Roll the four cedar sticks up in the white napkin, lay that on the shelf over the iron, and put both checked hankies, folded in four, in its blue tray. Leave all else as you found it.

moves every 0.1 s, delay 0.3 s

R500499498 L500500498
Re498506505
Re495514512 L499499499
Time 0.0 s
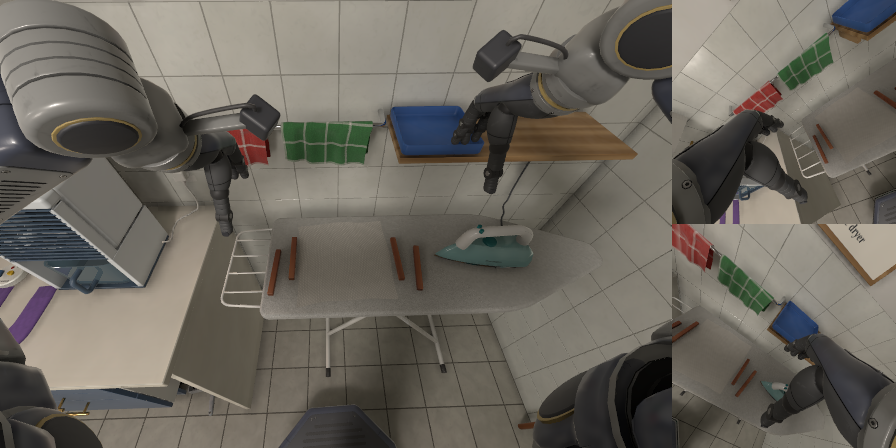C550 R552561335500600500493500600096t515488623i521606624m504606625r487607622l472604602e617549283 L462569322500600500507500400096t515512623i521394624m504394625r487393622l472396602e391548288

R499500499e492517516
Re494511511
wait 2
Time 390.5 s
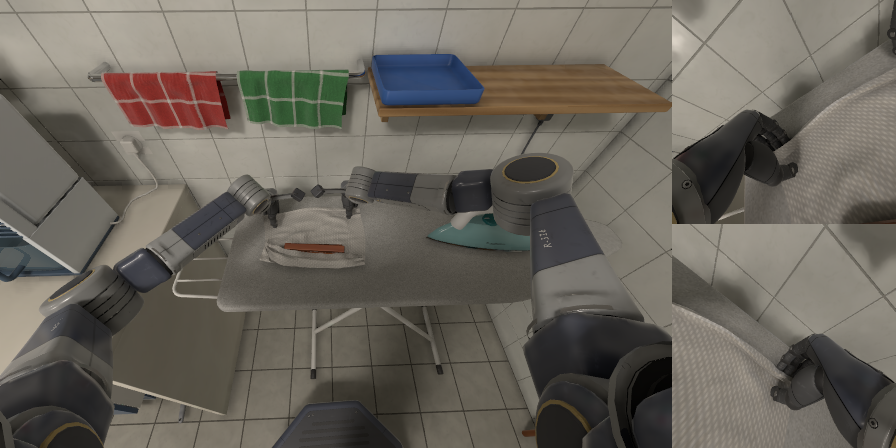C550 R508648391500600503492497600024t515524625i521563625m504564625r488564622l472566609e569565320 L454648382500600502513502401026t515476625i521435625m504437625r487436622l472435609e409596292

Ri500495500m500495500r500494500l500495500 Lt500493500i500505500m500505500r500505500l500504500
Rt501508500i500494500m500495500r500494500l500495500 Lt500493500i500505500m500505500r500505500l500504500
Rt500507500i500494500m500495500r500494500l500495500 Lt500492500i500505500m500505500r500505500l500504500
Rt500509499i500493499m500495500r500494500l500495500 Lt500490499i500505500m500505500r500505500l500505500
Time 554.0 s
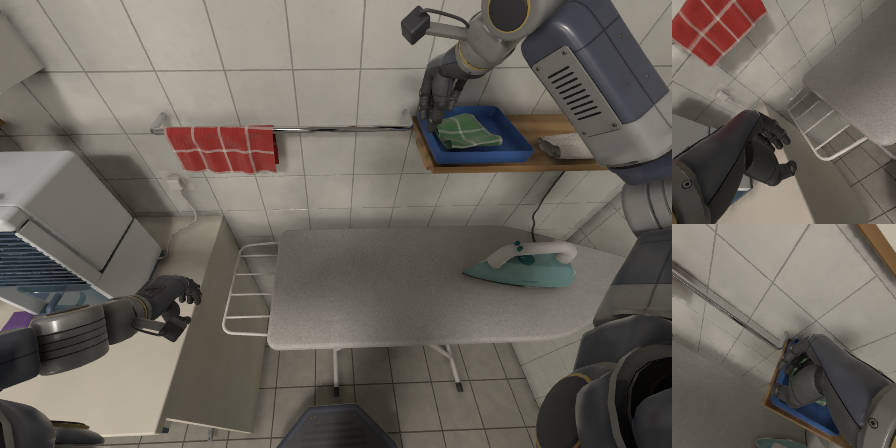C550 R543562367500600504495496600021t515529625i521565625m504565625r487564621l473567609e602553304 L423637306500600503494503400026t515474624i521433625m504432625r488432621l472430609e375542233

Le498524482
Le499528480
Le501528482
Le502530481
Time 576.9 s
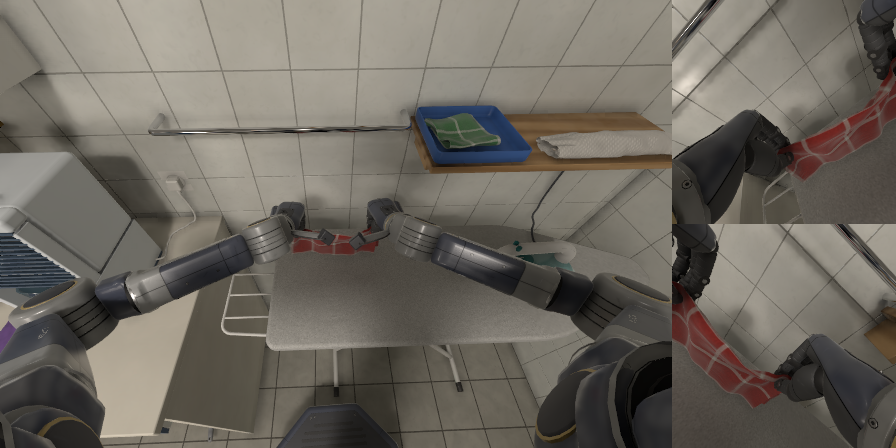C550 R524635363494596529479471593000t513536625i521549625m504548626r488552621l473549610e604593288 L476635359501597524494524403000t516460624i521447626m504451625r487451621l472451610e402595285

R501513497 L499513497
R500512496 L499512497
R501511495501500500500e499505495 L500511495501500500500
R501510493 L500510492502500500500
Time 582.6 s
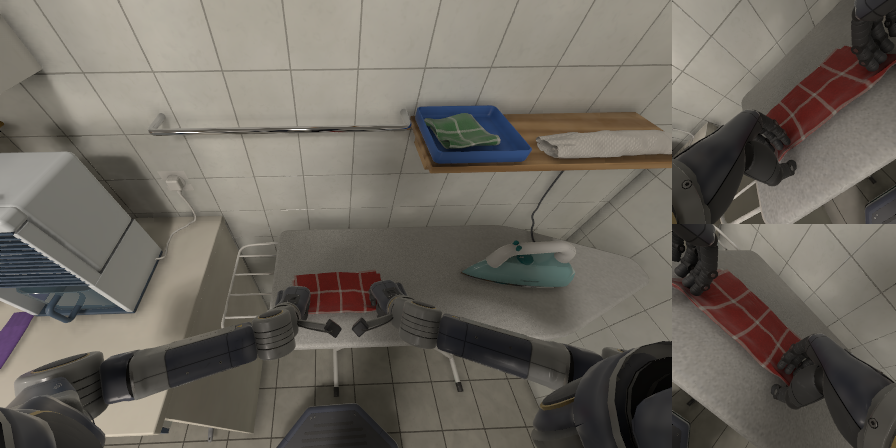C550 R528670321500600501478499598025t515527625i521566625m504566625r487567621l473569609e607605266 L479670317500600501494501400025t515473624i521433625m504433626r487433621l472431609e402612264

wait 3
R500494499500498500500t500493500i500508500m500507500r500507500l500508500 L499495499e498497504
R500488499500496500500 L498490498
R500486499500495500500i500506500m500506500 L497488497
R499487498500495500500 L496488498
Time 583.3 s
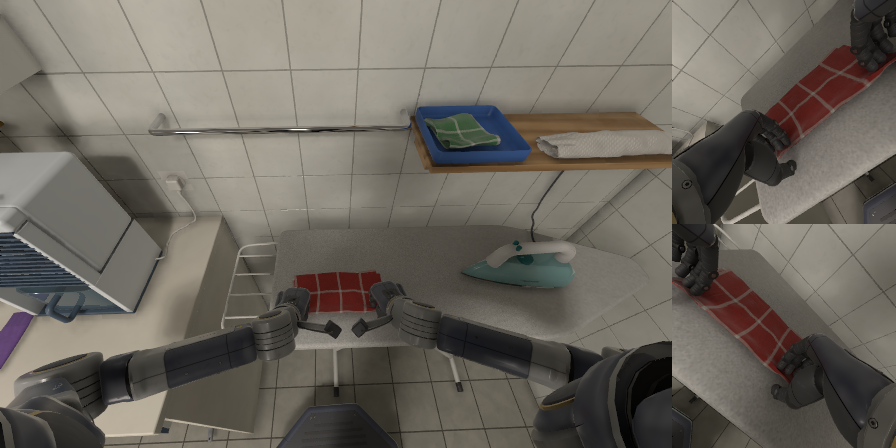C550 R527669320500600500477500597025t515527625i521567625m504567626r487567621l473569609e607605266 L479669316500600500494500400025t515473624i521433625m504433626r487433621l472431609e402612264

R499488498500496500500e505489508 L495487498
R499489500500495500500 L495487497
R498489500500492500500 L492487497
R496489500500488500500 L489485498
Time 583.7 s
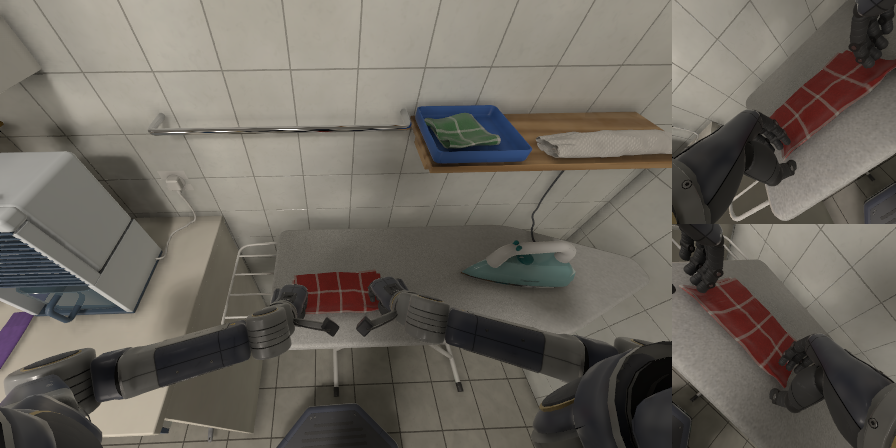C550 R527664320500600500470500596039t515520625i521574625m504574626r487574621l473576609e609601268 L477664315500600500494500400025t515473624i521433625m504433626r487433621l472431609e400610265

R494490502500487500500 L486484497
R493490504500487500500 L483483496
R491490504500486500500 L480483496
R489490505500486501500 L478483497
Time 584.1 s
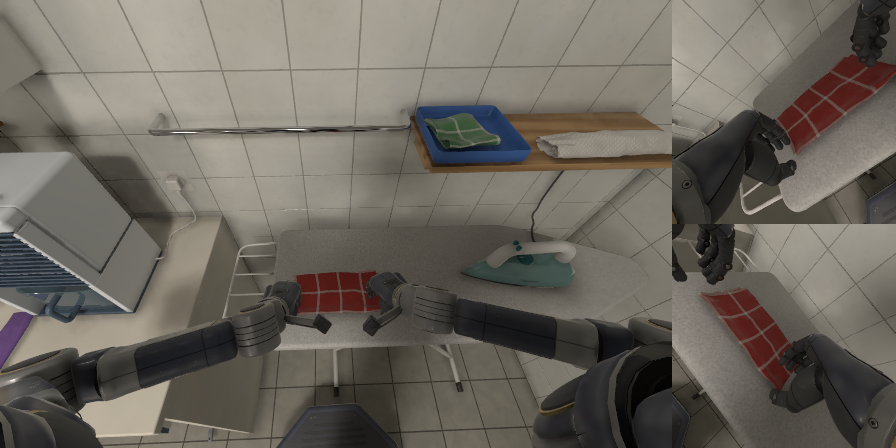C550 R526659320500600500457500590039t515520625i521574625m504574626r487574621l473576609e612595273 L473658315500600500494500400025t515473624i521433625m504433626r487433621l472431609e397607264

R488491505500487501500 L477483496
R487492505501487500500e494476526 L477483496
R486493506501487500500e491474528 L478484496
R486494506500487500500e489475526 L479486497
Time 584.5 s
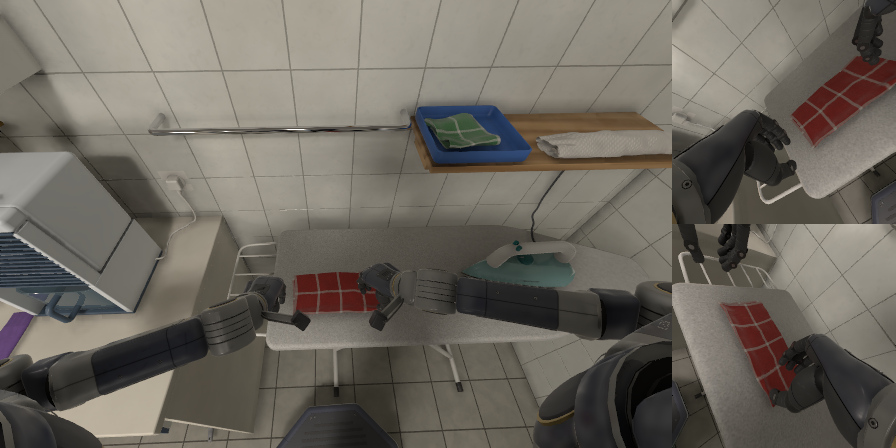C550 R522655323500600500439500579039t515520625i521574625m504574626r487574621l473576609e613585281 L464650313500600500494500400025t515473624i521433625m504433626r487433621l472431609e389600260

R486495505500486500500e486476525 L481488498
R485497505500486500500 L484489498
R485499504500487500500 L487491497e492484491
R485500504500487500500 L488492498
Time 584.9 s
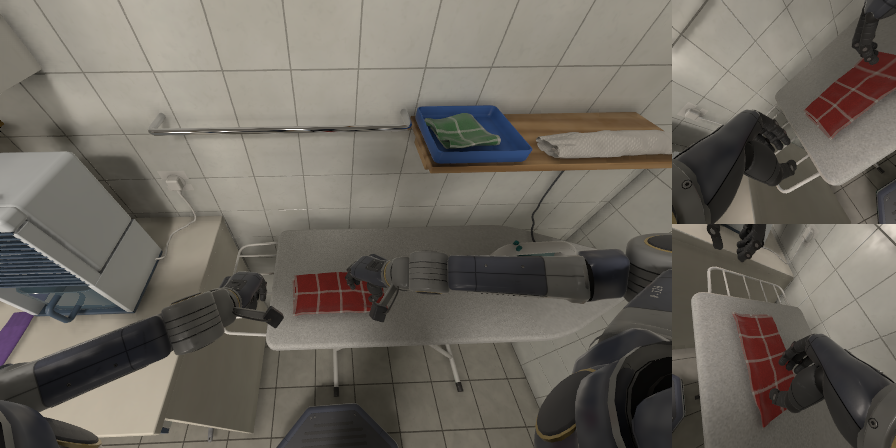C550 R516652326500600500424500565039t515520625i521574625m504574626r487574621l473576609e609574293 L454644312500600500494500400025t515473624i521433625m504433626r487433621l472431609e382592252

R484501504500487500500 L490493498501500500500
R483501503500487500500 L490493498
R482501503499486499500e461468525 L490493498
R481502504500487499500e459473522 L490493498
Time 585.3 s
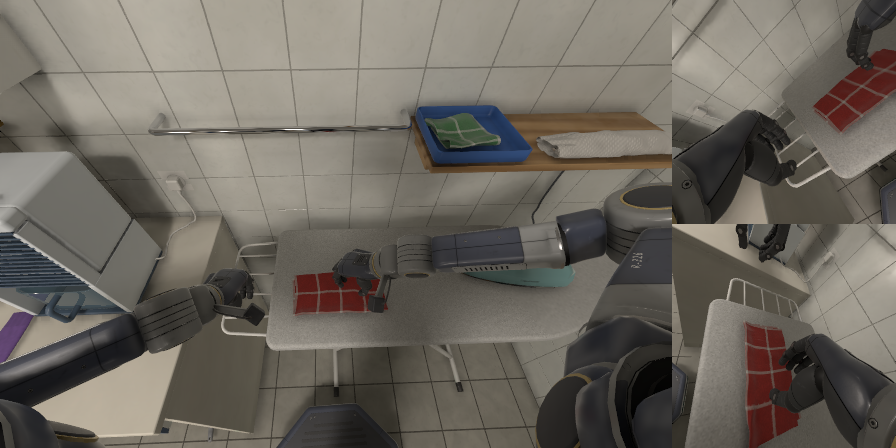C550 R509652328500600500412500548039t515520625i521574625m504574626r487574621l473576609e601563304 L449640312500600500494500400025t515473624i521433625m504433626r487433621l472431609e378585247

R479503505501488500500e472493514 L491494498501500500500
R478503503500487500500 L492494498
R478504502499486499500 L493494498501500500500
R477505502500486500500 L495495499
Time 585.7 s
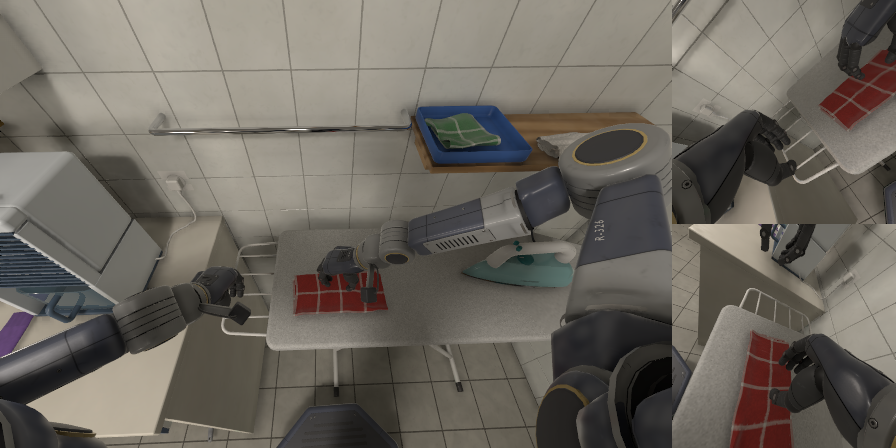C550 R500653330502600500404501529039t515520625i521574625m504574626r487574621l473576609e585551314 L444637311500600501494501400025t515473624i521433625m504433626r487433621l472431609e376580242

R476506502500486500500 L495496499501500500500
R475508503500486499500 L495497499
R474509503500487500500 L496498498
R476508502500488500500 L497499499501500500500
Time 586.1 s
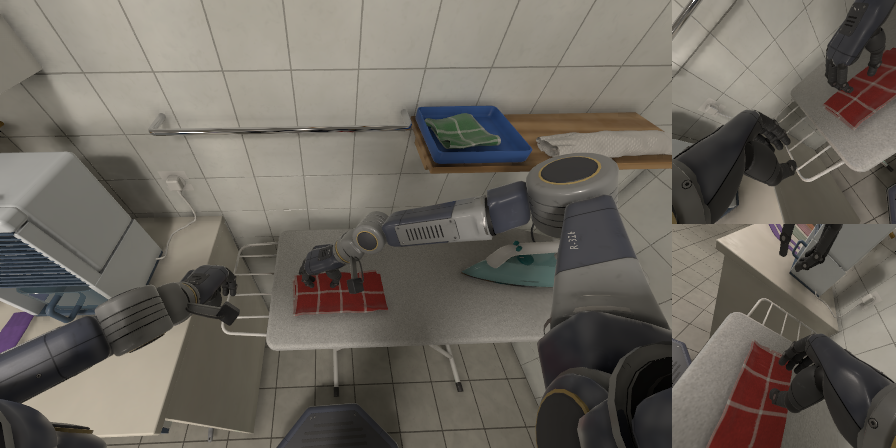C550 R489655332502600500400502508039t515520625i521574625m504574626r487574621l473576609e580562316 L441635311500600502494502400025t515473624i521433625m504433626r487433621l472431609e375576238

R486505500500492500500e482510503 L498499499
R496501499e492501502
Re500500500
hold
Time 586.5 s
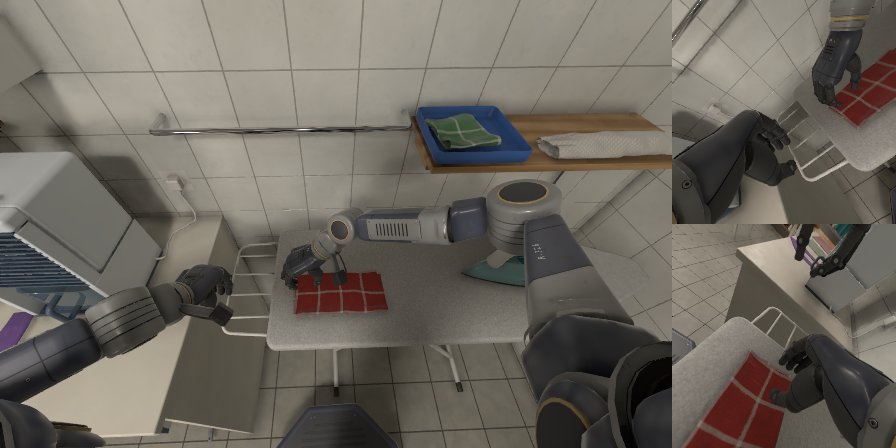C550 R479659333503600500401503489039t515520625i521574625m504574626r487574621l473576609e571574317 L439634311500600503494503400025t515473624i521433625m504433626r487433621l472431609e375575235

hold
hold
R501500500 L501500499
L502500499
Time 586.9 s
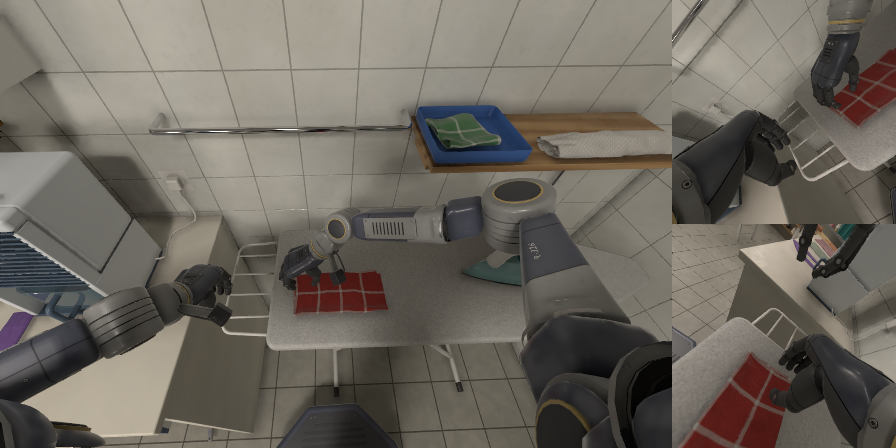C550 R478659333503600500401503488039t515520625i521574625m504574626r487574621l473576609e569574318 L439634311500600503494503400025t515473624i521433625m504433626r487433621l472431609e374574235

hold
R502499499
hold
hold
R497505498
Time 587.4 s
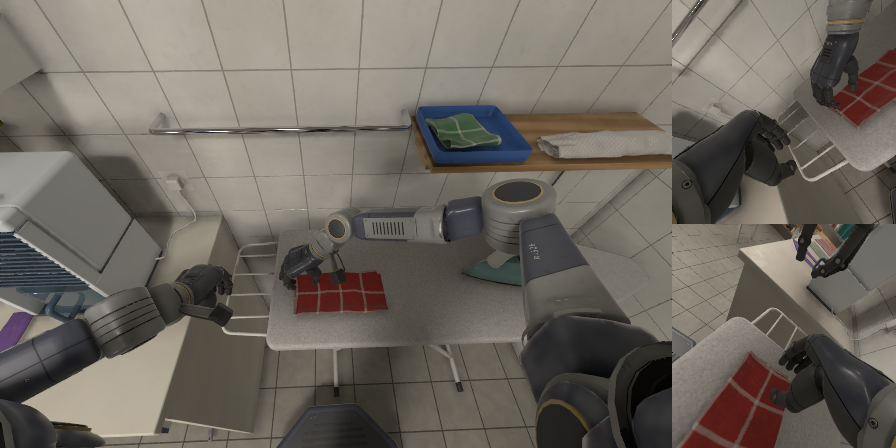C550 R479659334503600500401503488039t515520625i521574625m504574626r487574621l473576609e569574318 L439634311500600503494503400025t515473624i521433625m504433626r487433621l472431609e375575235

R494510497
R493511497
R494510497
R496510497
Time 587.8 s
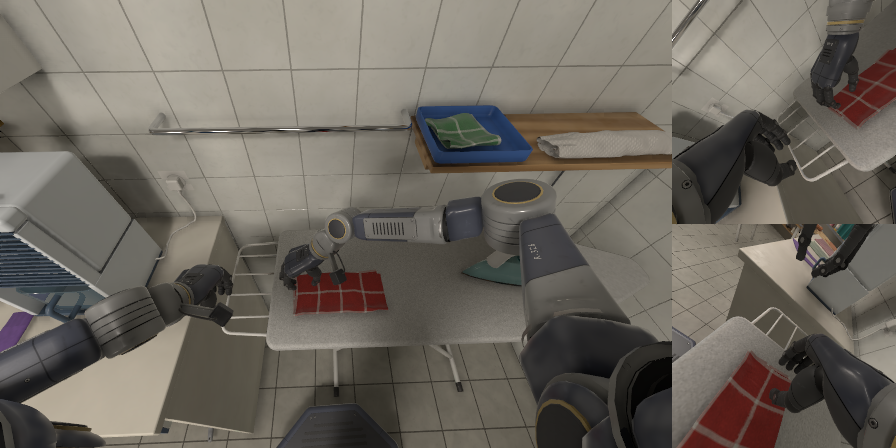C550 R478660333503600500401503488039t515520625i521574625m504574626r487574621l473576609e569575318 L439634311500600503494503400025t515473624i521433625m504433626r487433621l472431609e375575235

R497510498
R497509498
R498508498
R500508499
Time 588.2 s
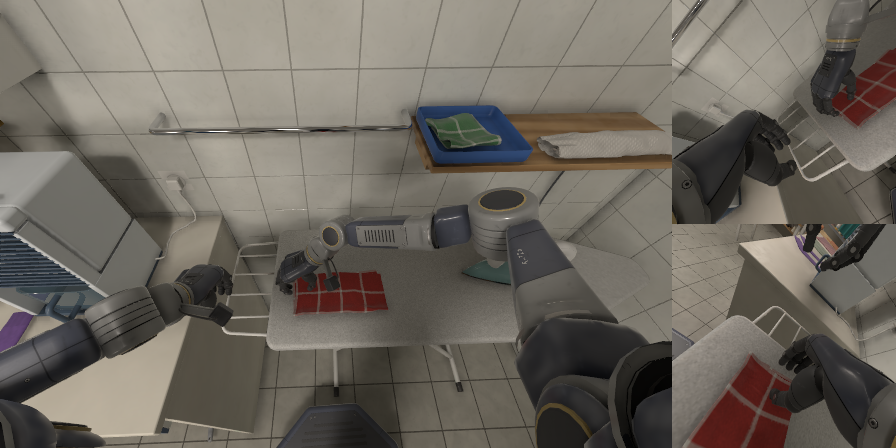C550 R475665332503600500401503488039t515520625i521574625m504574626r487574621l473576609e566579318 L439634311500600503494503400025t515473624i521433625m504433626r487433621l472431609e375575235

R500507499
R500506499
R501505499
R501503499
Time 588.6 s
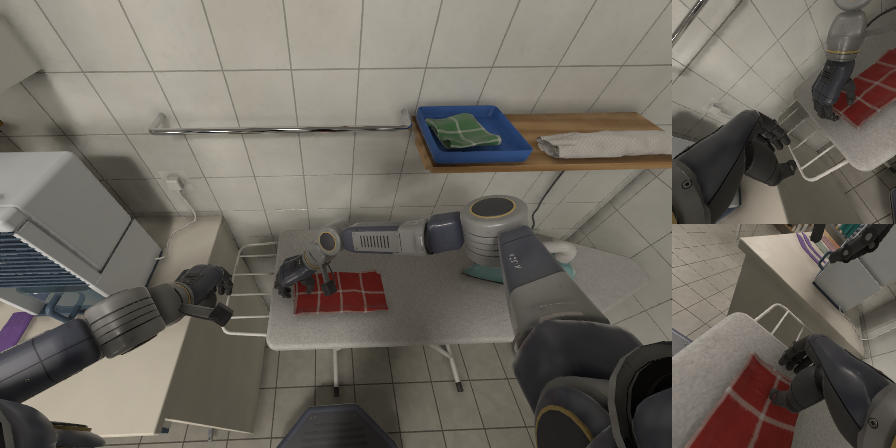C550 R474669332503600500401503488039t515520625i521574625m504574626r487574621l473576609e564582317 L439634311500600503494503400025t515473624i521433625m504433626r487433621l472431609e375575235

hold
L501500499
hold
Rt500505500i500496500m500496500r500496500l500495500
